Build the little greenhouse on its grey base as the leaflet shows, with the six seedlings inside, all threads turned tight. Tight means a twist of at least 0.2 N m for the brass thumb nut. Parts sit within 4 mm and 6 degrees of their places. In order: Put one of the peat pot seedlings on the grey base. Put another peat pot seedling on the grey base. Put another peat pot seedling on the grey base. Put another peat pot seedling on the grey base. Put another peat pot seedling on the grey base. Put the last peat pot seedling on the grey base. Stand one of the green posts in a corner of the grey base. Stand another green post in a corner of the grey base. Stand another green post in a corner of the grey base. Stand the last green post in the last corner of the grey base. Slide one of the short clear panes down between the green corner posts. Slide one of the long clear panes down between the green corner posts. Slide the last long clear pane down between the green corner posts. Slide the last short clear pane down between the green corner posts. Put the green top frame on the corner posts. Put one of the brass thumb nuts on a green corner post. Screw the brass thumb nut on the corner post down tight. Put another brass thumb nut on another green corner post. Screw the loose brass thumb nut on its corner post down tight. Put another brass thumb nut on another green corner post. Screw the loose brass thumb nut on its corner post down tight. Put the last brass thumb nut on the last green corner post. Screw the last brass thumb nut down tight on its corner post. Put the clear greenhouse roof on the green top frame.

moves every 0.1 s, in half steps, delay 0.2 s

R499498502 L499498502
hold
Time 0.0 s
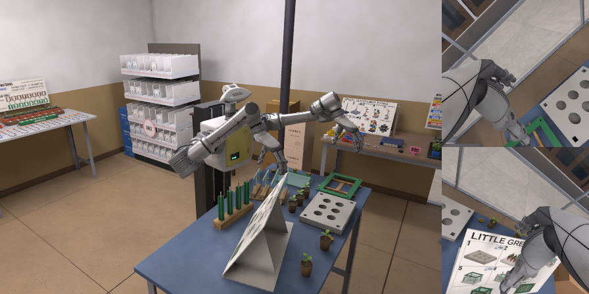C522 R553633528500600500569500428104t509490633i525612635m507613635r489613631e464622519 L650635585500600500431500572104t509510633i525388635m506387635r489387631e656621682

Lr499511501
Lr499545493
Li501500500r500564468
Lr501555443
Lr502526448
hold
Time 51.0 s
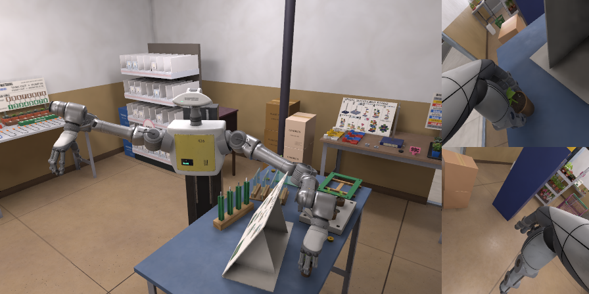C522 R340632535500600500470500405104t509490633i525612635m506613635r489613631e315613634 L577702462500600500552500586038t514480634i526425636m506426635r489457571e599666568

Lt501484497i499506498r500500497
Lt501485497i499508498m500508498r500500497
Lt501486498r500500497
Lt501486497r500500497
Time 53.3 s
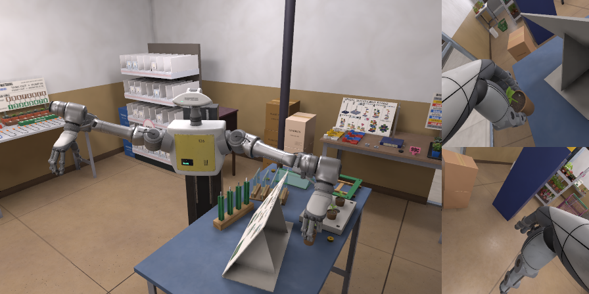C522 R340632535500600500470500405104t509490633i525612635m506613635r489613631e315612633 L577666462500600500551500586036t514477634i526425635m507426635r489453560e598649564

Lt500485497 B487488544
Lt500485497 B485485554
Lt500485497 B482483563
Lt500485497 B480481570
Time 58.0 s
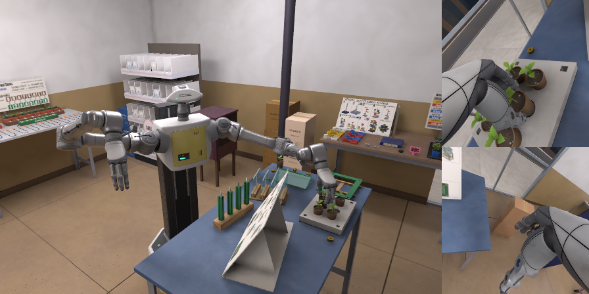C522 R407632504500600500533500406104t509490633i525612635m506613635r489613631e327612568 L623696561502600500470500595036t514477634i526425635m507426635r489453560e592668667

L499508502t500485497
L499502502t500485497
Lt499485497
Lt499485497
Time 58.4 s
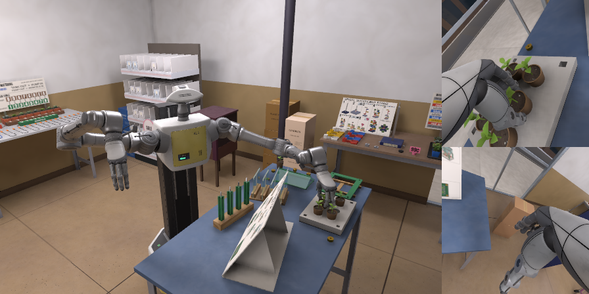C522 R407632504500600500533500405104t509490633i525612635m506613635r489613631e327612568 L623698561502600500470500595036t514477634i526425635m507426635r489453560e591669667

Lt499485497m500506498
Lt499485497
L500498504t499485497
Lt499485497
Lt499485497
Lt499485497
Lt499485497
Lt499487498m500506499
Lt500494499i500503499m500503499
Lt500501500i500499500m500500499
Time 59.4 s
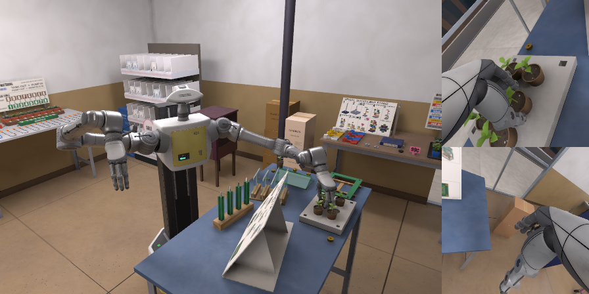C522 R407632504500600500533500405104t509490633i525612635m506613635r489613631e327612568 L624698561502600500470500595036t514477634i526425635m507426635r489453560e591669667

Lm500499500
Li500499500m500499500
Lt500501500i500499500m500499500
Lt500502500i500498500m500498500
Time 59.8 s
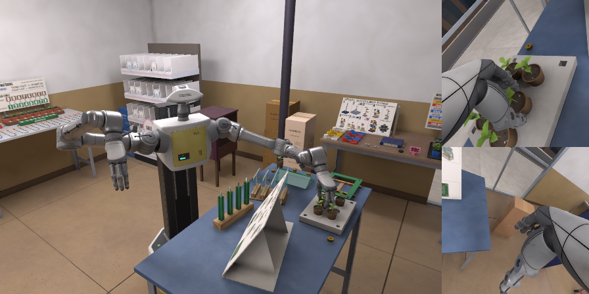C522 R407632504500600500533500406104t509490633i525612635m506613635r489613631e327612568 L624698561502600500470500595039t514479634i526423635m507424636r489453560e591669667

Lt499505500i500494500m500493500r500501502
Lt499508500i500491500m500489500r500502505
Lt499506500i500491500r500501506
Lt500503500r500501506
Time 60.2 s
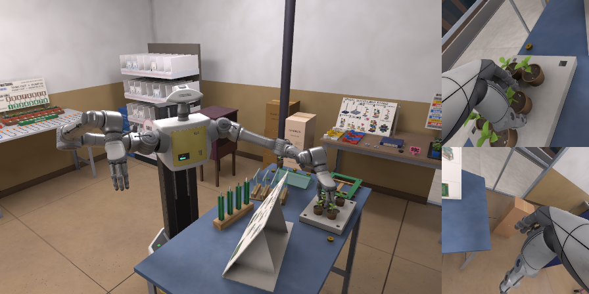C522 R407632504500600500533500405104t509490633i525612635m506613635r489613631e327612568 L624698561502600500470500595050t513484634i526418636m507418636r489454562e591669667

Lr500501505
Lr500502504
Lr500501503
hold
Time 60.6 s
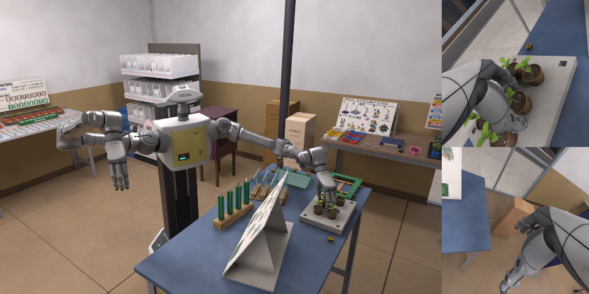C522 R407632504500600500533500405104t509490633i525612635m506613635r489613631e327613568 L624698561502600500470500595058t512487634i526412635m507413635r489455569e591669667

L501482503r500500501
L501456503
L498432504
L497418505
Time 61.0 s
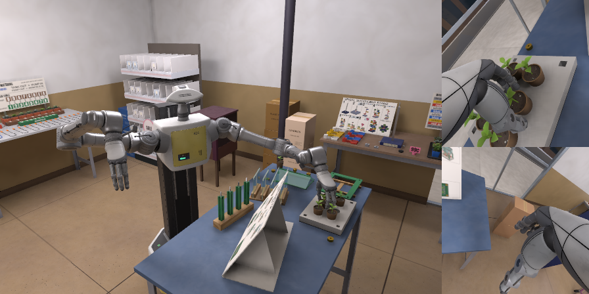C522 R407632504500600500533500405104t509490633i525612635m506613635r489613631e327613568 L624696561502600500470500595058t512487634i526412635m507413635r489456571e592667667

L494424524500502500500
L489440546500504500500
L483456577499506502500
L478470603501508503500e512482599
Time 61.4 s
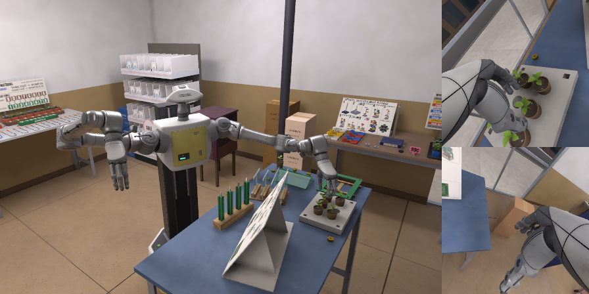C522 R407633504500600500533500406104t509490633i525612635m506613635r489613631e327612568 L623680564502600500471501596058t512486634i526412635m507412635r489456571e594660670

L474480619501508503500e508474619
L469486624501508503500e499472628
L469492624501510503500e489474625
L471496625501510503500
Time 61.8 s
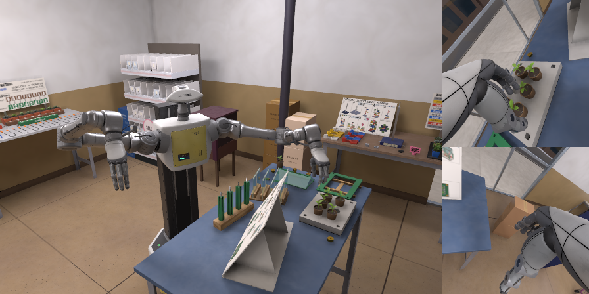C522 R407632504500600500533500406104t509490633i525612635m506613635r489613631e327613568 L618674586502600499476501597058t512486634i526412635m507412635r489456571e595655696

L470500626503510504500
L469502624503510504500e461472617
L468504621503510504500e456514601
L469506624504510502500e452548588
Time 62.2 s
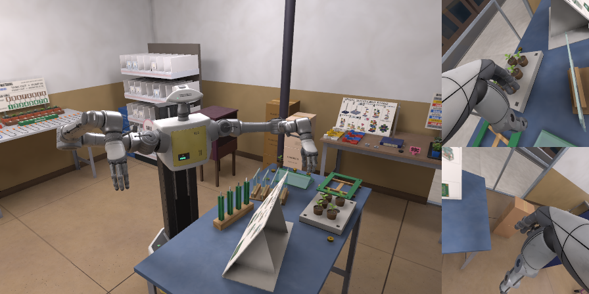C522 R407632504500600500533500406104t509490633i525612635m506613635r489613631e327613567 L611674613502600499483502599058t512486634i526412635m507412635r489456571e589648724

L469506624504508502500
L469506624504508502500
L469508624503510504500
L471512625504510505500
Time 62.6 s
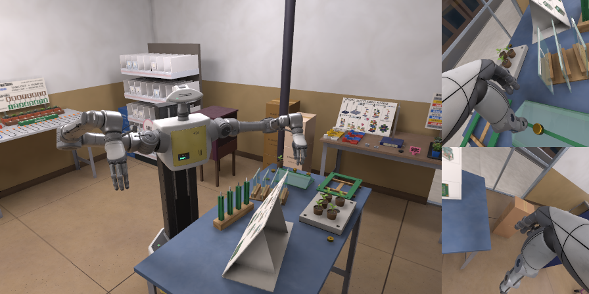C522 R407632504500600500533500405104t509490633i525612635m506613635r489613631e327612567 L604675642502600498490502600058t513486634i526412635m507412635r489456571e577662743

L471514625505510503500
L470518622504510502500
L472524614504508502500
L475530604504508502500
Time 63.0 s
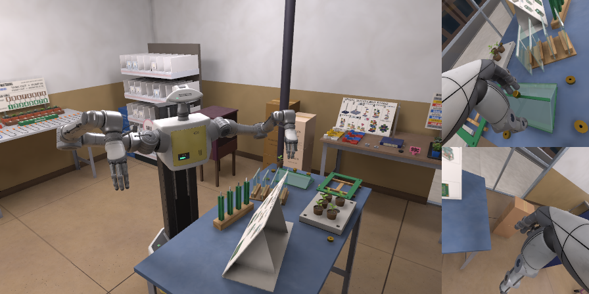C522 R407632504500600500533500406104t509490633i525612635m506613635r489613631e328613567 L599677666501600498497502600058t512486634i526412635m507412635r489456571e560676756

L482534578
L487536550504504502500
L493526526
hold
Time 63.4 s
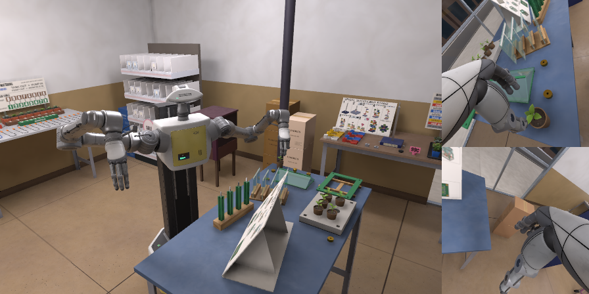C522 R407632504500600500533500406104t509490633i525612635m506613635r489613631e328613567 L594685685501600499502501600058t513486634i526412635m507412635r489456571e547683763

hold
L499516502
L500536500
L500552500
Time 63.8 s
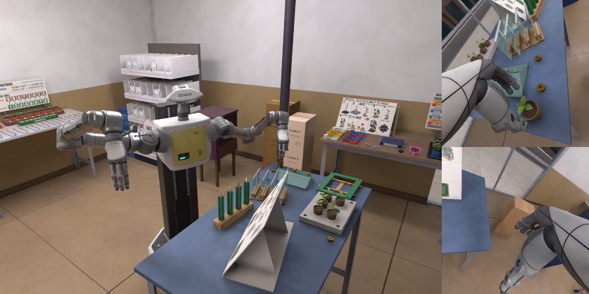C522 R407632504500600500533500406104t509490633i525612635m506613635r489613631e328613567 L594687687500600500502500600058t513486634i526412635m507412635r489456571e546684763

L499556502500498500500
L499550502
L499536502500500500500
L499520502
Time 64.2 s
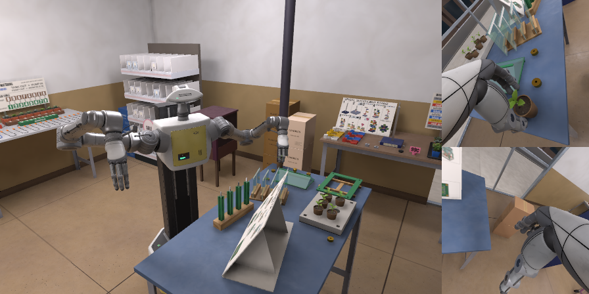C522 R407632504500600500533500406104t509490633i525612635m506613635r489613631e328613567 L594698686500600500502500600058t513486634i526412635m507412635r489456571e541690763

hold
hold
hold
Lt501496500i500504500m500504500
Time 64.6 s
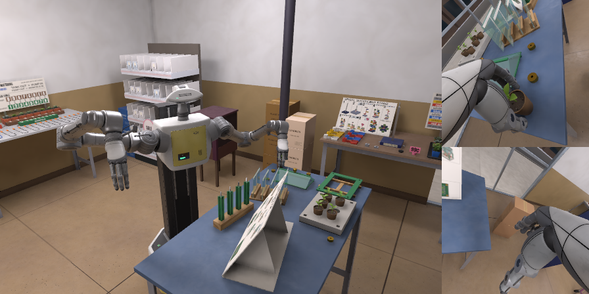C522 R407632504500600500533500405104t509490633i525612635m506613635r489613631e328613567 L594702686500600500502500600058t513486634i526412635m507412635r489456571e540691762

Lt501495500i500505500m500505500
Li500505500m500505500
Lt501496500i500505500m500505500
Lt501496500i500505500m500505500
Li500505500m500505500
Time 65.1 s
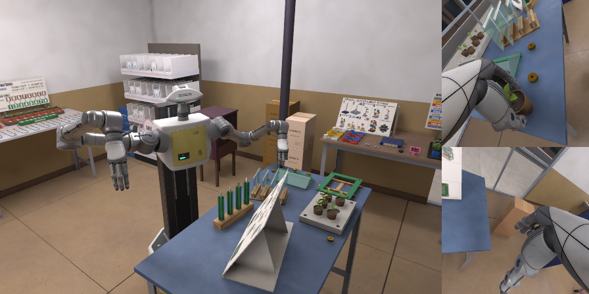C522 R407632504500600500533500405104t509490633i525612635m506613635r489613631e328613567 L594702686500600500502500600048t513482634i526418636m507418635r489456571e540691762

Lt501496500i500505500m500505500
Lt501496500i500505500m500505500
Lt501496500i500506500m500505500
Lt500497499i499502499m500501499
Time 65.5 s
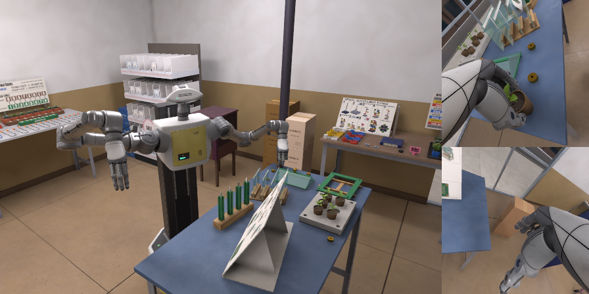C522 R407632504500600500533500405104t509490633i525612635m506613635r489613631e328613567 L594702686500600500502500600038t514478634i526424636m507425636r489456571e540691762

Lt501491498i499503499m500503498r500500498
Lt501485497i499505498m500505497r500500497
Lt501485497i499507499m500506498r500500497
Lt501486497m500507498r500500497
Lt501486498r500500497
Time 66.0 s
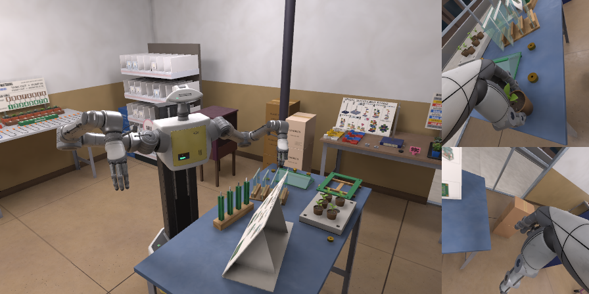C522 R407632504500600500533500406104t509490633i525612635m506613635r489613631e328613567 L594702686500600500502500600036t514477634i526424635m507425635r489456568e540691762

Lt501487497i499508498r500500497
Lt501487497r500499497
L499486502t501486497r500499497
L498462499t501486498i499507499r500499497
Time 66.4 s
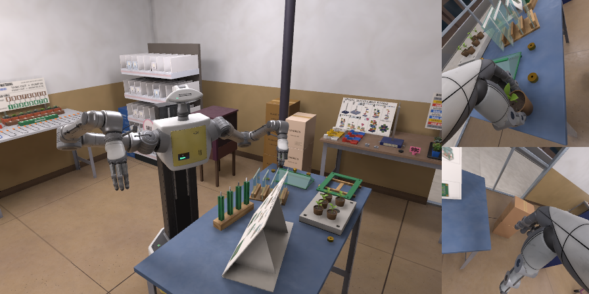C522 R407632504500600500533500406104t509490633i525612635m506613635r489613631e328613567 L594702686500600500502500600036t514477634i526425635m507425635r489456565e540691762

L502438488t500486498r500499497e539474494
L510424469500498500500t500486498
L519422442500496500500t500486497r500499498
L527428419499494502500t500486497i499507498r500499499
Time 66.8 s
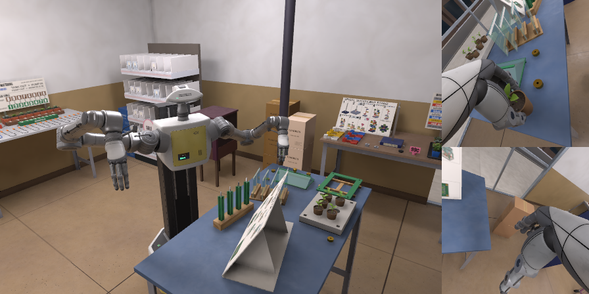C522 R407632504500600500533500405104t509490633i525612635m506613635r489613631e328613567 L595688681500600500501500600036t514477634i526424636m507425635r489455561e548685761

L530440403499492502500t500486497
L533452393500492500500t500486497
L534462387498492499500t500486497
L535468385496492498500t500486497
